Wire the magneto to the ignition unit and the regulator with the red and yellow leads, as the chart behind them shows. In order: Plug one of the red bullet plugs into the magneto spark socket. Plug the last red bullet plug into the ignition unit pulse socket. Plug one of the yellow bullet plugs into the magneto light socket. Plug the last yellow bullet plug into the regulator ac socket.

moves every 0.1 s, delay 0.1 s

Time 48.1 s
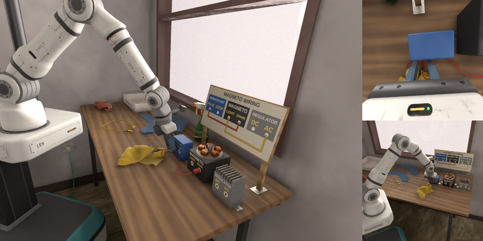C520 R494603442523596514550501414030e421476438

R497493501
R494487505
R487482516
R479481526500502500500
R474482534500508500500
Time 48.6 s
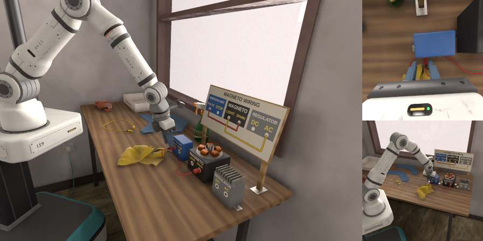C520 R492599445524596514550500413030e417472439

R473486537500515500500
R476491535501519499500
R478494531501520499500
R480495528501520499500
R481496527501520500503
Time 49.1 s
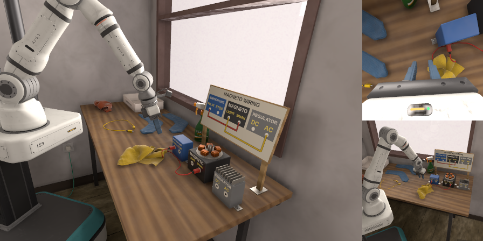C520 R479592462528596508527500404030e406463450

R483497525501520500500
R483498523500520499500
R483499523500520499500
R483499523500520499500
R484499522500520499500
